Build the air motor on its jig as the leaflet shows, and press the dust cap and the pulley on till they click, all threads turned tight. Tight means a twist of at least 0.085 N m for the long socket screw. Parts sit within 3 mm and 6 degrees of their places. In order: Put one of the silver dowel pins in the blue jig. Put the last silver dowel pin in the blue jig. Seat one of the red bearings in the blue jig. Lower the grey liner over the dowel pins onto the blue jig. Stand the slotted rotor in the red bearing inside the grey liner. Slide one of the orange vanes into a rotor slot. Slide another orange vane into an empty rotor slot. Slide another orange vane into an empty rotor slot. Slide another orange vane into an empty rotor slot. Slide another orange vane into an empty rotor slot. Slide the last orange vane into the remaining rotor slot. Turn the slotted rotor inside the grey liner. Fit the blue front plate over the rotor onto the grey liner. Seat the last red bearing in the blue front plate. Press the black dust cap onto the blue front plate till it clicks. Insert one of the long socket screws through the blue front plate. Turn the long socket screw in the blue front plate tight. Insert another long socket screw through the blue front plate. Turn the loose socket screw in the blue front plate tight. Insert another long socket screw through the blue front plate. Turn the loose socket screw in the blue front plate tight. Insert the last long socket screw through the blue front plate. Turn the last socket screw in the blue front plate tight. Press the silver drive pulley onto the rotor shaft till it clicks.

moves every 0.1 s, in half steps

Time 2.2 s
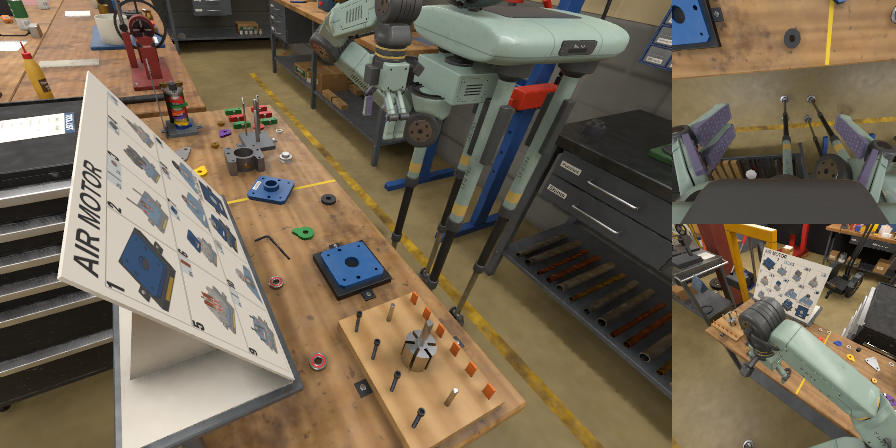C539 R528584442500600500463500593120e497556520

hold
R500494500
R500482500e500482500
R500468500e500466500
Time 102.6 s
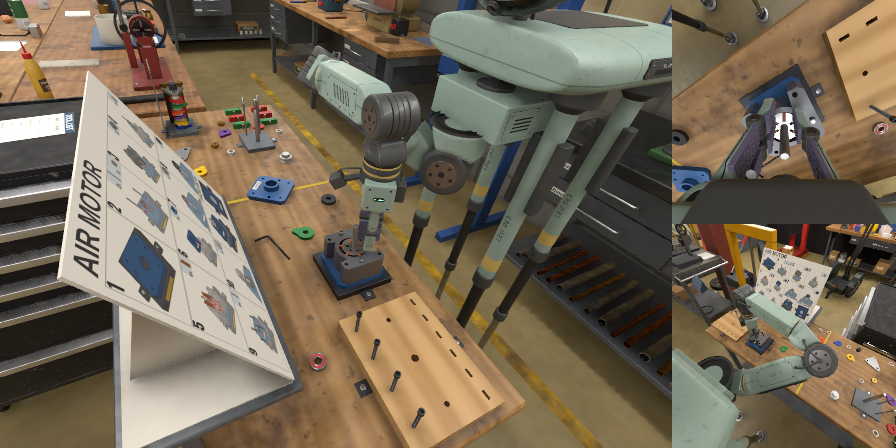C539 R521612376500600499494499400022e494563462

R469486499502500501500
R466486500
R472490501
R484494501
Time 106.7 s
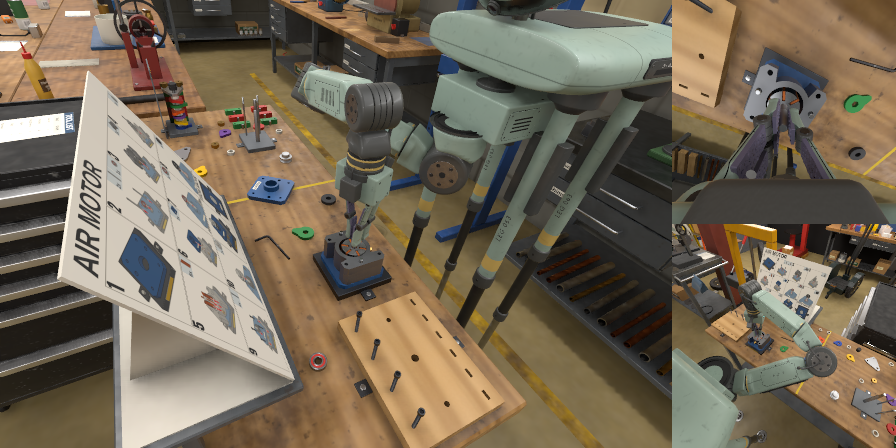C539 R515609377500600500419500559009e490571461

hold
hold
R500500500
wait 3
R500500500502496501500
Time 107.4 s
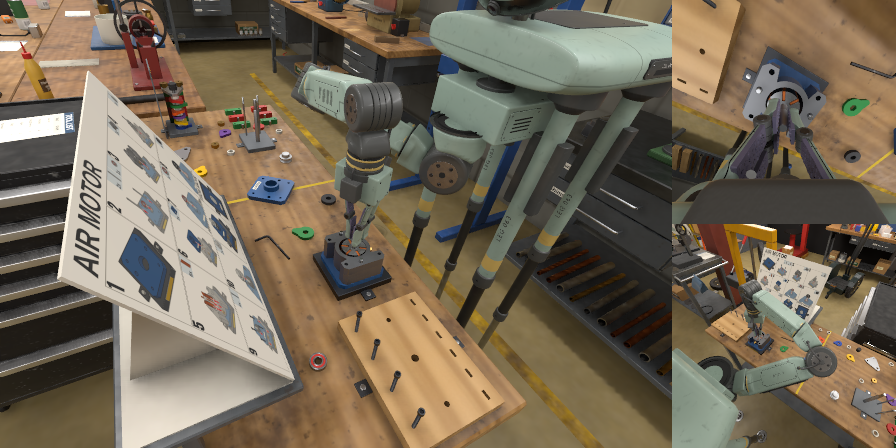C539 R515609377500600500418500557009e490571461

R500500500502492501500
R500500500500492500500
hold
hold
hold
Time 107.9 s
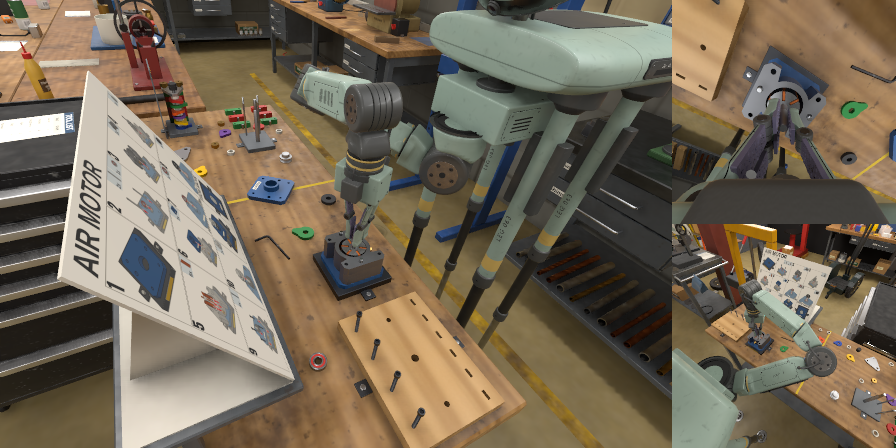C539 R515609377500600500416500554009e489572460

hold
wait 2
R502500501500500500540
R502498501500500500540
R500498500502500501540
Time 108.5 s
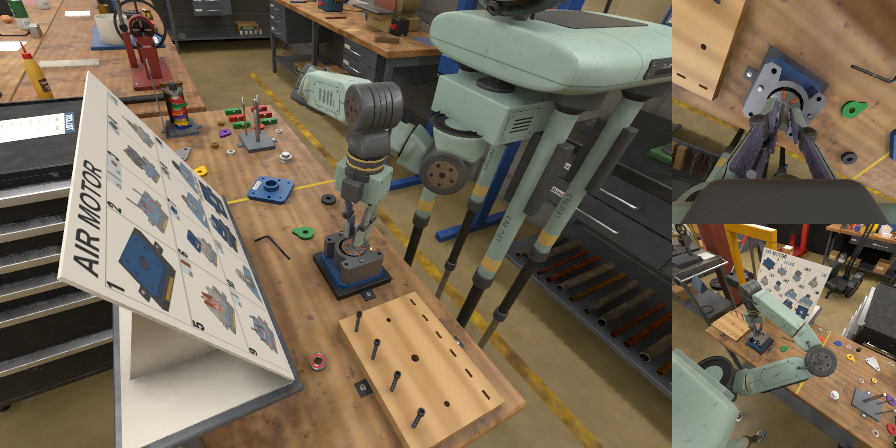C539 R515609377500600500416500554020e489572460

R500496500502500501540
R500486500500500500534
R499470502
R496444503
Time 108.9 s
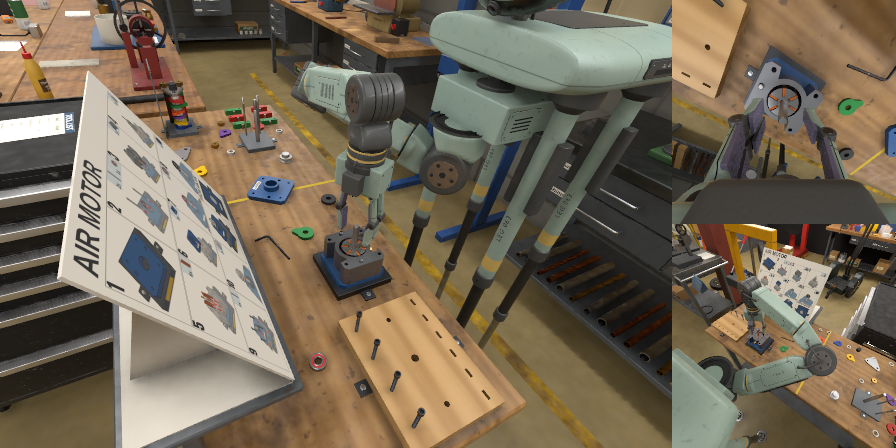C539 R515605377500600500416500554055e490570460

R492430511500504500500
R470450541500510500500e531472548
R444488572500518500500e548486593
R430514590500522500500e561498609
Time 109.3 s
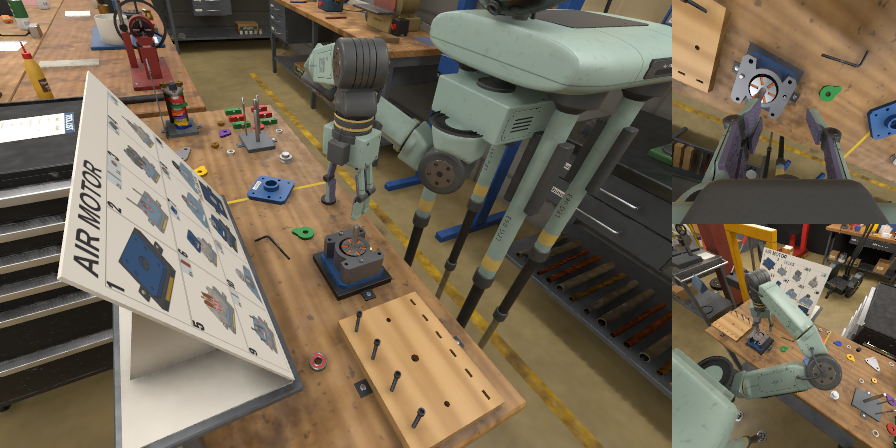C539 R507597387500600500421500561058e495566469

R428522593500524500500e565506604
R429524592502524501500e559516590
R430524590502524501500e565506579
R430526590502524501500e563506569
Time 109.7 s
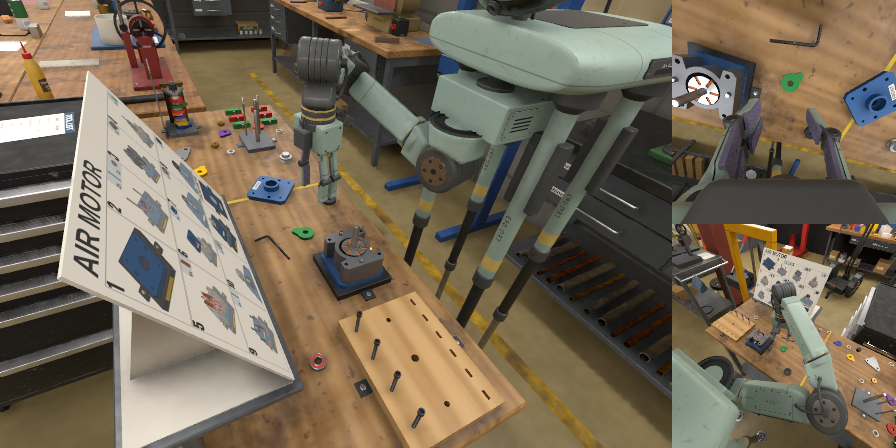C539 R492602406501600500432500574058e508568489

R429526592502524501500e553520559
R430526590500522500500e543526547
R429526587500522500500e551502540
R428524591501524503500e550492533
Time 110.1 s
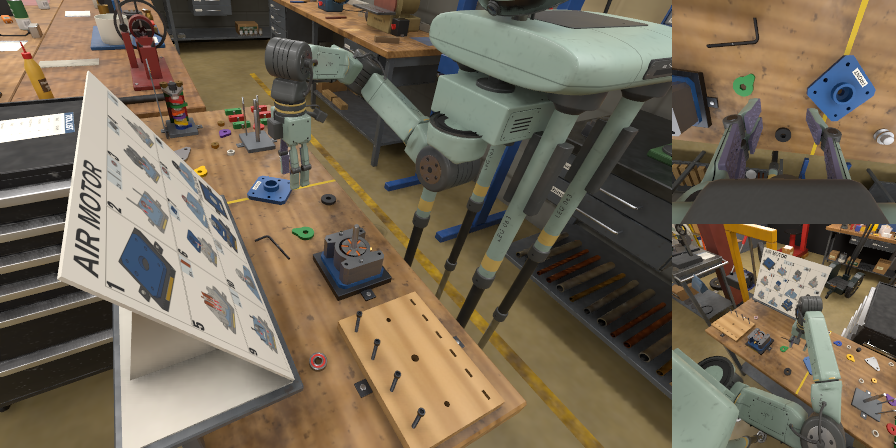C539 R477608425501600499445501584058e519571500

R429524592503524504500
R431526588502522501500
R438528580500520500500
R454538557502516501500
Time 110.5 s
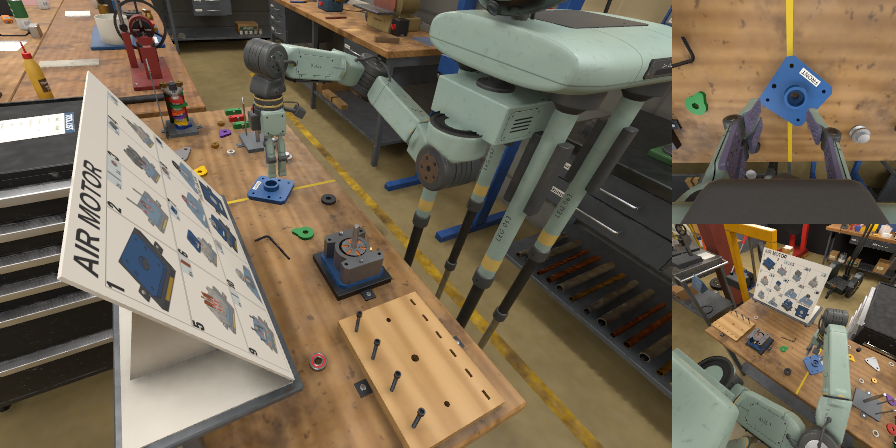C539 R465613441501600500458501591058e525575505

R474548532501510503500
R488544510
R496530503
hold
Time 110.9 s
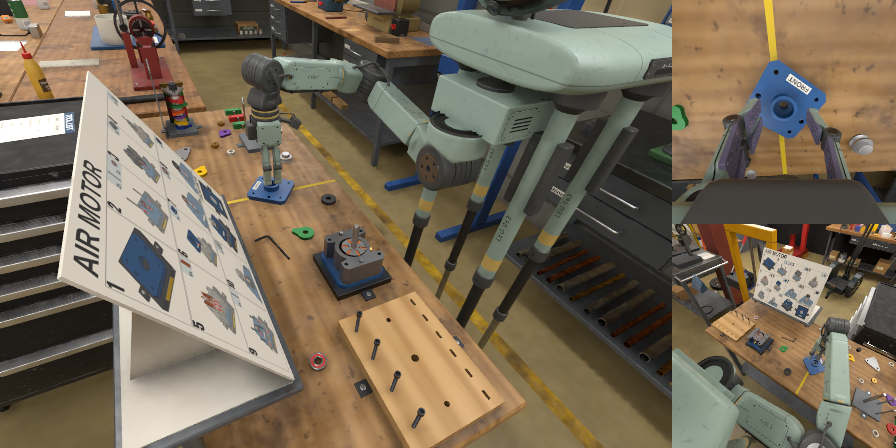C539 R462621445500600500462500592058e526579506

R500504500
hold
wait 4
R503508499
R504518500
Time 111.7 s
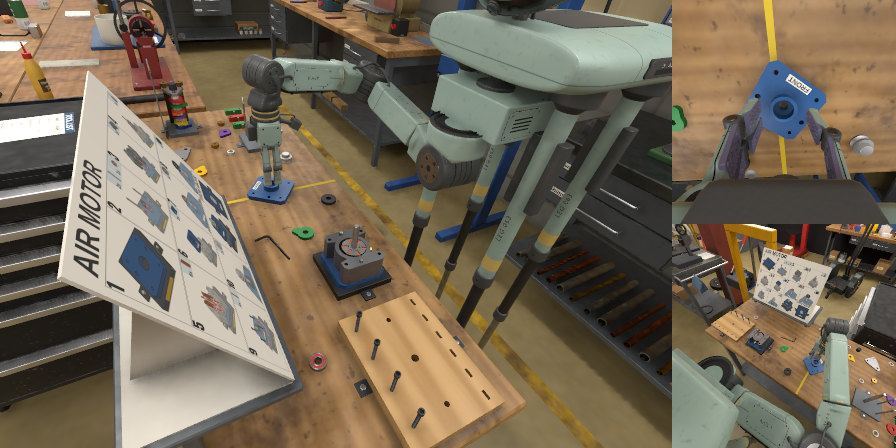C539 R462621445500600500462500592058e526580506

R504528502
R502532501
R500526500
R500518500
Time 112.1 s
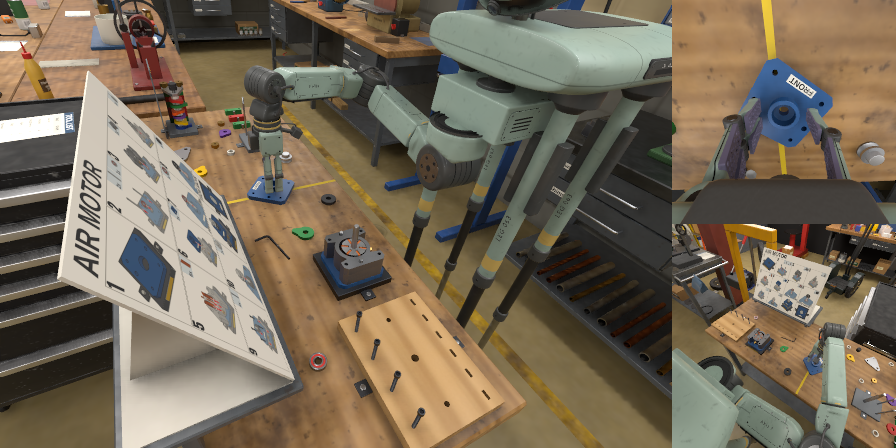C539 R462628445500600500462500592058e526583507

hold
hold
hold
R500500500500500500460
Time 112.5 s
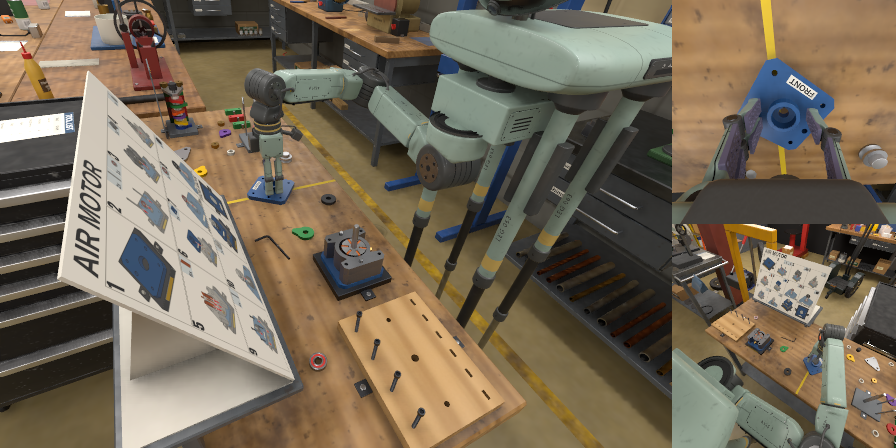C539 R462629445500600500462500592058e526583508

R500500500500500500460
R500500500500500500460
R500500500500500500460
R500500500500500500460
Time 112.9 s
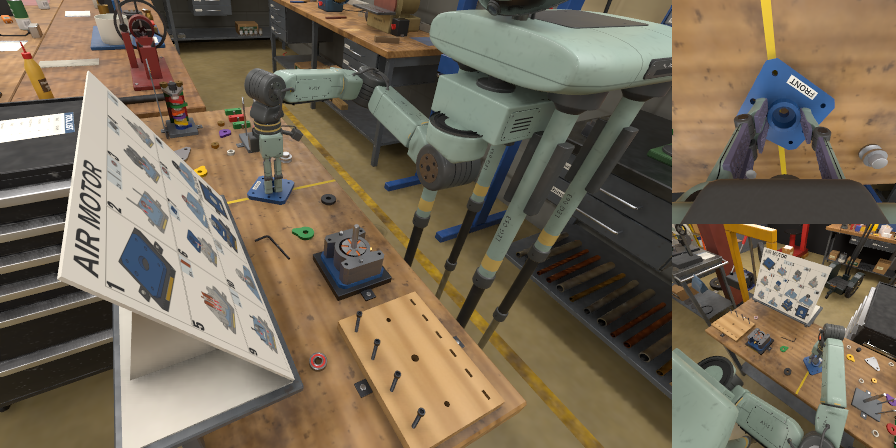C539 R462629445500600500462500592041e526583508

R500500500501500498490
R500500500500500500490
R500500500500500500490
R500494500
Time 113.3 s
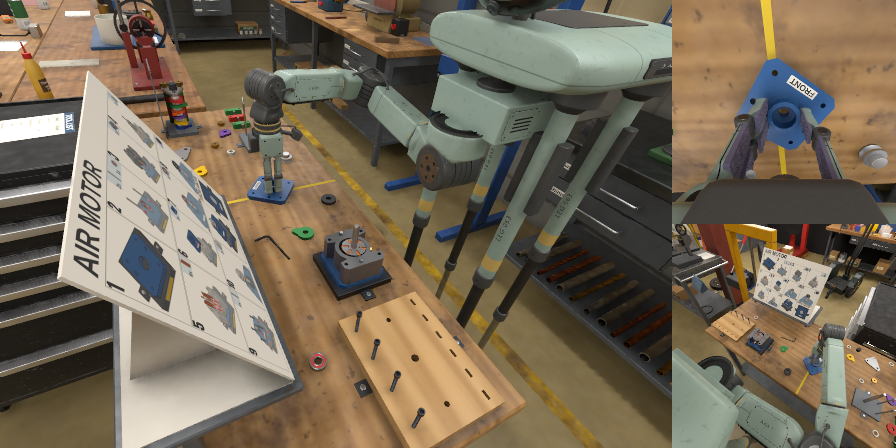C539 R462629445500600500462500592041e526583508

R500482500
R501462498
R502446496500502500500
R513438484500518500500e503456490
